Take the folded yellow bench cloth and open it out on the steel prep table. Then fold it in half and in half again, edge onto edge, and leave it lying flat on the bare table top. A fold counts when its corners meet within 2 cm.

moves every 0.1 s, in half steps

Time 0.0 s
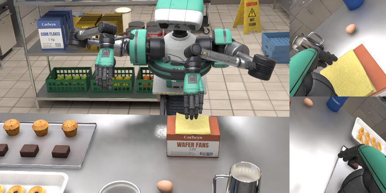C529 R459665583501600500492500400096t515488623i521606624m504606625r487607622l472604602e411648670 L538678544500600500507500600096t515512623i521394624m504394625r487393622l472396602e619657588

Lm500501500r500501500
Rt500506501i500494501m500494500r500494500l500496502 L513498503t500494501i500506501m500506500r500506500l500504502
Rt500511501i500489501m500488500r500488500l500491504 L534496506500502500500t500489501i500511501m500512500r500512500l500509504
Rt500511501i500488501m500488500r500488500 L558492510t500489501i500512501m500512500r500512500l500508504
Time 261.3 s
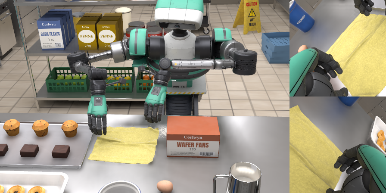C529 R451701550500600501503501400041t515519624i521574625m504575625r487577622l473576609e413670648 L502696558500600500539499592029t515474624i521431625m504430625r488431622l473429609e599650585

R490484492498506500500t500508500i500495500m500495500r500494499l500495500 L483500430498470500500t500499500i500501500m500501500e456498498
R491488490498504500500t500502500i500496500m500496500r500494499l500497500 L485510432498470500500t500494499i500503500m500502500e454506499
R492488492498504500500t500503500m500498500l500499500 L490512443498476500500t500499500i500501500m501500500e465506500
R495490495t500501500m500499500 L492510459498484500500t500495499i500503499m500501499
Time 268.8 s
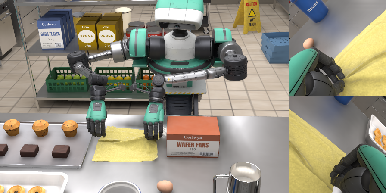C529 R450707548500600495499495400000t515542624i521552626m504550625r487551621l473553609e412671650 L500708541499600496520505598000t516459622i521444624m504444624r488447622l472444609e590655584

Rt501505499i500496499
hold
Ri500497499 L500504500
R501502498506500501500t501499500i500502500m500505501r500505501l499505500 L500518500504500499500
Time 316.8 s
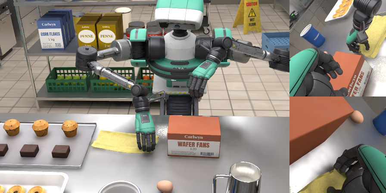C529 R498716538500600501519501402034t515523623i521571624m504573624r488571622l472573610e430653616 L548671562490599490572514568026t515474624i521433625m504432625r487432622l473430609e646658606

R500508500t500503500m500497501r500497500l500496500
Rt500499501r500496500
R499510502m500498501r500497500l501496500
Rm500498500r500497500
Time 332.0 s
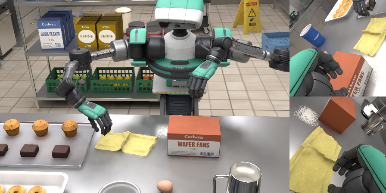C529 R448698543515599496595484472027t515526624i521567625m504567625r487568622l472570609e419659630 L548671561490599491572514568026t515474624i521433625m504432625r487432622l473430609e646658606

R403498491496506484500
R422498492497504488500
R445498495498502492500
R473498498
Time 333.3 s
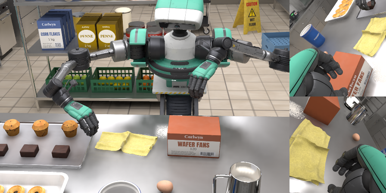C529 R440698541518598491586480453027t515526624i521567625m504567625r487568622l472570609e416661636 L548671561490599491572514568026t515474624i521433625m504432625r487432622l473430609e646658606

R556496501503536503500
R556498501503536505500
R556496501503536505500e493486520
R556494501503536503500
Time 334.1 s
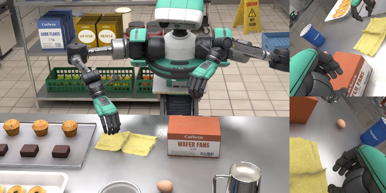C529 R463697541506599491551489415027t515526624i521567625m504567625r487568622l472570609e414657642 L548671561490599491572514568026t515474624i521433625m504432625r487432622l473430609e646658606

R551498498503536503500
R551500498505538503500
R549502496504538501500e518482463
R548502494502536501500
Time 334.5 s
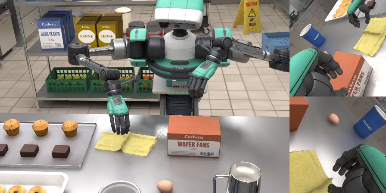C529 R474697541503600493527493404027t515526624i521567625m504567625r487568622l472570609e417654636 L548671561490599491572514568026t515474624i521433625m504432625r487432622l473430609e646658606

R546504493502536501500
R544506493504538499500
R544506493504538499500
R544506493504536499500
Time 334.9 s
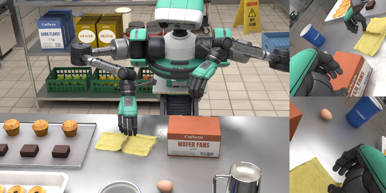C529 R484698539501600496500496400027t515526624i521567625m504567625r487568622l472570609e422652626 L548671561490599491572514568026t515474624i521433625m504432625r487432622l473430609e646658606

R544506493502536500500
R542506496502536501500e543486450
R540508496504536501500e548482451
R536520495504530499500
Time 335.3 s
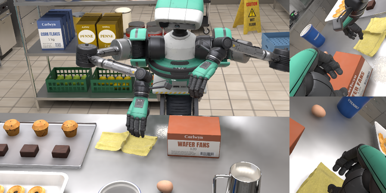C529 R493700538500600498474498404027t515526624i521567625m504567625r487568622l472570609e432649615 L548671561490599491572514568026t515474624i521433625m504432625r487432622l473430609e646658606

R532534494502524500500
R518542498
R506544501500504500500
R499528502
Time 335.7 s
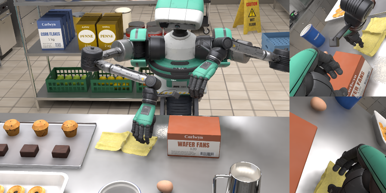C529 R497709537500600500463500407027t515526624i521567625m504567625r487568622l472570609e437651610 L548671561490599491572514568026t515474624i521433625m504432625r487432622l473430609e646658606

R498510500
hold
hold
Ri500503500m500503499r501503500l500505500
Ri499506501m501504500r501505501l501502500
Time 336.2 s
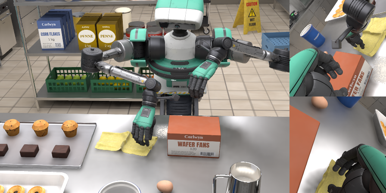C529 R497710537500600500463500407027t515526624i521568625m504568625r487568622l472571609e437652610 L548671561490599491572514568026t515474624i521433625m504432625r487432622l473430609e646658606

Rm501505502r501505501l501505500
Ri499506500m501505501r501505501l501505500
Ri500506500m500505501r501505501
Ri500506500m500505501r500505501l501505500
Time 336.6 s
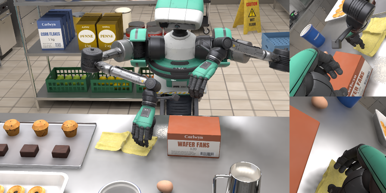C529 R497710537500600500463500407034t515526624i520575626m505574626r489575623l474577609e437652610 L548671561490599491572514568026t515474624i521433625m504432625r487432622l473430609e646658606

Ri500506500m500505501r500505501l501505499
Ri500506500m500506501r500505500l501505499
Ri500506500m500506501r500506500l501505499
Ri500506500m500506501r500506500l501505499
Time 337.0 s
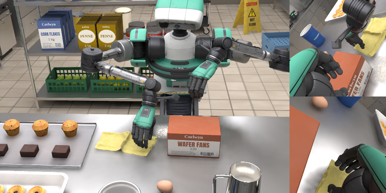C529 R497710537500600500463500407041t515526624i520583626m505581628r489581624l475583608e437652610 L548671561490599491572514568026t515474624i521433625m504432625r487432622l473430609e646658606

Ri500506500m500506501r500506500l500505499
Ri500506500m500506501r499506500l500505499
Ri500505499m500506500r499506500l499505499
R501498498499500502500i500504500m500506500r499506500l499505499
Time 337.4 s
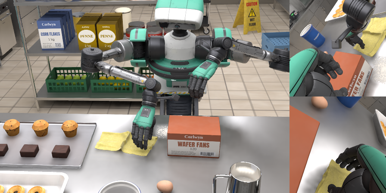C529 R497710537500600500463500407048t515526624i520590626m505588629r488589624l475589607e437652610 L548671561490599491572514568026t515474624i521433625m504432625r487432622l473430609e646658606

R501498496495500503500m500506500r500506500l499504499
R501500498m500506500r500506499l500503499
R500502500i500502500m500506500r500506499l500503499
R500504500i500503500m500505500r500506499
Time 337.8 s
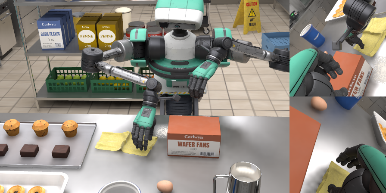C529 R497710537499600497463497407053t515526624i520593626m505595629r488596623l474593606e437652610 L548671561490599491572514568026t515474624i521433625m504432625r487432622l473430609e646658606

R500504500m500504499r500506499
R500504500i501502500m500504499r500506499
R500504500i501502500r500506499
R500506502i500502500m500504499r500505499
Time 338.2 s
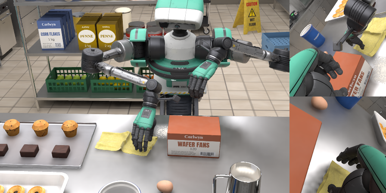C529 R497711536499600497463497407058t515526624i521596626m504600628r488603622l474595605e437653609 L548671561490599491572514568026t515474624i521433625m504432625r487432622l473430609e646658606

R500506502i500502500m500504499r500504499
R500506500i500503500m500504499r500504499l500501500
R500506500m500504499
R500508500i500504499m500504499
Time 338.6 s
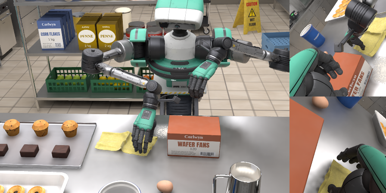C529 R497713537499600497463497407062t515526624i521600626m504605627r488608621l474596605e437653609 L548671561490599491572514568026t515474624i521433625m504432625r487432622l473430609e646658606

R500508500i500505498r500501500l499501500
Ri500505498m500503498
Ri500502500l499502500
Ri500499500l500502499
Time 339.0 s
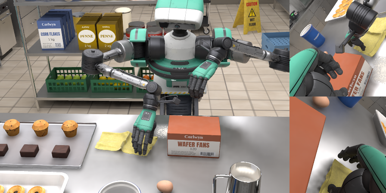C529 R497714536499600497463497407066t515526624i521605624m504609625r488610621l473597605e437654609 L548671561490599491572514568026t515474624i521433625m504432625r487432622l473430609e646658606

Ri500499500m500501500l500502499
Ri500502499l500503499
R500502500i500499500l500501500
R498504500i500498501l500501500
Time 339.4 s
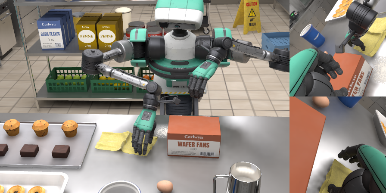C529 R497714536499600497463497407066t515526624i521605624m504610625r488610621l473600604e437654609 L548671561490599491572514568026t515474624i521433625m504432625r487432622l473430609e646658606

R499506502i500498501l499504498
R500506502i500499500l499504498
Ri500501500l499504498
R500504500l499503498
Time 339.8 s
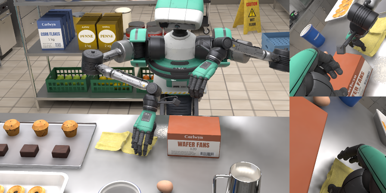C529 R497715537499600497463497407065t515526624i521602625m504610625r488610621l472604603e437654609 L548671561490599491572514568026t515474624i521433625m504432625r487432622l473430609e646658606

R500504500i500500501
R500504500i500502499
R500504500i500505498e502494500
R500504500i500502499l500502499
